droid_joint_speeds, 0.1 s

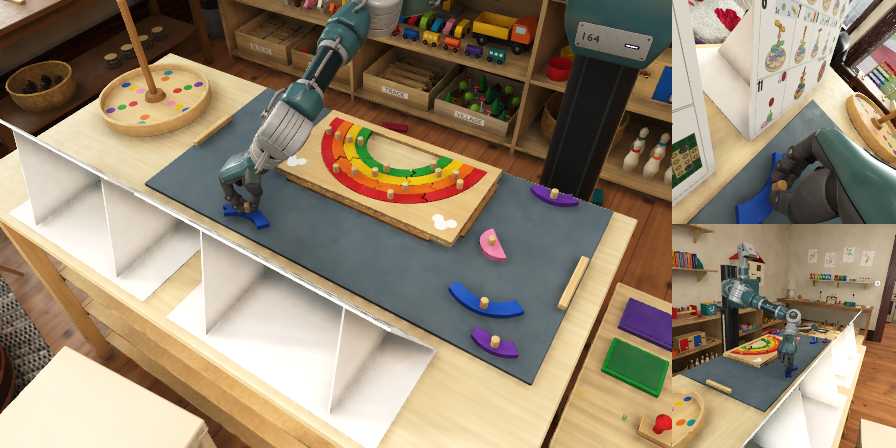R joints 91 40 -113 48 67 -72 93, 687 -458 37, 0 0 -100, 25 -97 0, 6, tips 15 35 125, 24 56 126, 6 58 125, -10 40 63, -22 39 57. Torso joints 582. Base. Camera 1189 148 780, -54 -42 -73, -56 83 -6

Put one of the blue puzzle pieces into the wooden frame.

[0.16, 0.07, 0.05, 0.13, -0.02, -0.16, -0.05, 1.00, 0.000, 0.000, 0.000, 0.000, 0.000, 0.000, 0.000, 0.000, 0.000, 0.000, 0.000, 0.000, 0.000, 0.000, 0.000, -0.002, 0.000, 0.000, 0.00]
